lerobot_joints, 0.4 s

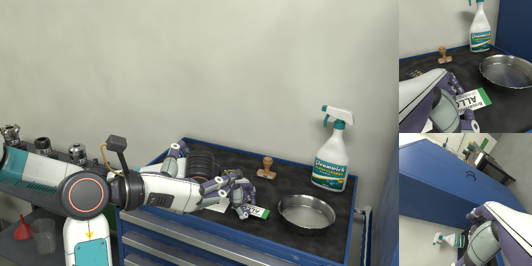R joints 46 22 -22 140 9 -92 142, 524 -98 1262, 74 67 9, 65 -66 -38, 93, tips 15 -10 122, 21 103 119, 4 105 123, -13 105 119, -28 101 98. L joints 57 11 -39 76 8 -80 89, 728 74 987, 36 -37 -86, -70 -71 1, 15, tips 17 -23 104, 17 -72 105, 7 -33 78, -8 -29 71, -17 -31 63. Torso joints 421. Camera 336 -606 1560, 30 87 -40, 95 -32 2
{"right_j1.pos": 45.6, "right_j2.pos": 22.3, "right_j3.pos": -22.3, "right_j4.pos": 140.0, "right_j5.pos": 8.8, "right_j6.pos": -92.5, "right_j7.pos": 141.8, "right_grip.pos": 100, "right_thumb_x.pos": 14.8, "right_thumb_y.pos": -9.7, "right_thumb_z.pos": 122.0, "right_index_x.pos": 21.3, "right_index_y.pos": 103.4, "right_index_z.pos": 119.1, "right_middle_x.pos": 3.9, "right_middle_y.pos": 105.1, "right_middle_z.pos": 122.9, "right_ring_x.pos": -12.6, "right_ring_y.pos": 105.4, "right_ring_z.pos": 119.5, "right_little_x.pos": -28.4, "right_little_y.pos": 101.5, "right_little_z.pos": 98.4, "left_j1.pos": 56.9, "left_j2.pos": 11.1, "left_j3.pos": -38.8, "left_j4.pos": 76.3, "left_j5.pos": 7.6, "left_j6.pos": -80.5, "left_j7.pos": 88.7, "left_grip.pos": 16, "left_thumb_x.pos": 17.3, "left_thumb_y.pos": -23.2, "left_thumb_z.pos": 104.5, "left_index_x.pos": 17.2, "left_index_y.pos": -72.4, "left_index_z.pos": 105.2, "left_middle_x.pos": 6.8, "left_middle_y.pos": -33.0, "left_middle_z.pos": 78.1, "left_ring_x.pos": -8.1, "left_ring_y.pos": -29.4, "left_ring_z.pos": 70.7, "left_little_x.pos": -16.9, "left_little_y.pos": -30.7, "left_little_z.pos": 62.7, "t1.pos": 421.2}

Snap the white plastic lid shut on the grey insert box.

{"right_j1.pos": 45.6, "right_j2.pos": 22.3, "right_j3.pos": -22.3, "right_j4.pos": 140.2, "right_j5.pos": 8.8, "right_j6.pos": -92.6, "right_j7.pos": 141.8, "right_grip.pos": 100, "right_thumb_x.pos": 14.8, "right_thumb_y.pos": -9.7, "right_thumb_z.pos": 122.0, "right_index_x.pos": 21.3, "right_index_y.pos": 103.4, "right_index_z.pos": 119.1, "right_middle_x.pos": 3.9, "right_middle_y.pos": 105.1, "right_middle_z.pos": 122.9, "right_ring_x.pos": -12.6, "right_ring_y.pos": 105.3, "right_ring_z.pos": 119.5, "right_little_x.pos": -28.4, "right_little_y.pos": 101.5, "right_little_z.pos": 98.4, "left_j1.pos": 57.1, "left_j2.pos": 12.4, "left_j3.pos": -37.9, "left_j4.pos": 77.0, "left_j5.pos": 9.8, "left_j6.pos": -79.9, "left_j7.pos": 86.2, "left_grip.pos": 11, "left_thumb_x.pos": 17.3, "left_thumb_y.pos": -25.7, "left_thumb_z.pos": 103.7, "left_index_x.pos": 17.6, "left_index_y.pos": -69.9, "left_index_z.pos": 104.3, "left_middle_x.pos": 6.8, "left_middle_y.pos": -33.0, "left_middle_z.pos": 77.9, "left_ring_x.pos": -8.2, "left_ring_y.pos": -29.4, "left_ring_z.pos": 69.1, "left_little_x.pos": -16.8, "left_little_y.pos": -30.8, "left_little_z.pos": 63.8, "t1.pos": 421.1}
